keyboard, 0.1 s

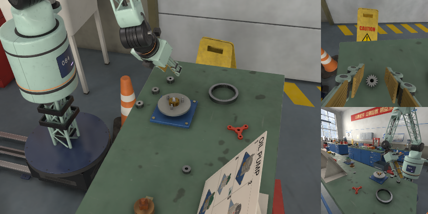R -4 883 1240, 32 79 53, 86 0 -52, 53. Camera 952, -3 66 75, 100 5 0

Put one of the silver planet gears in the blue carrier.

> a2 f12 e1
